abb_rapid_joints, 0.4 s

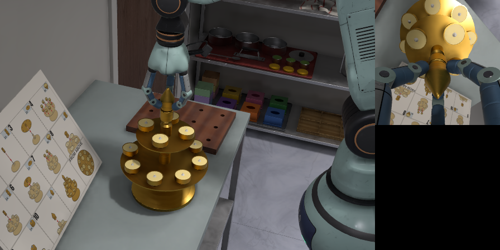R joints 9 6 102 1 64 -94, 424 -62 270, 0 0 -100, 8 100 0, 28, tips 0 -22 146, 20 11 146, -18 11 145. Torso joints 279. Base. Camera 394 942 901, -2 -82 -57, -100 -2 6
MoveAbsJ [8.5,6.2,102.3,1.2,64.0,-94.2], vmax, fine, tool0;
g_MoveTo 27.6;
Set_thumb [0.0,-21.8,146.1];
Set_index [19.7,10.7,146.5];
Set_middle [-17.9,11.4,145.3];
Set_torso [279.0];
Set_base [0.0,0.0,0.0];

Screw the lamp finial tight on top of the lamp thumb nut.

MoveAbsJ [8.3,6.5,102.0,1.0,64.4,-147.8], vmax, fine, tool0;
g_MoveTo 26.4;
Set_thumb [0.0,-20.9,145.9];
Set_index [19.2,10.4,146.4];
Set_middle [-16.6,11.0,144.9];
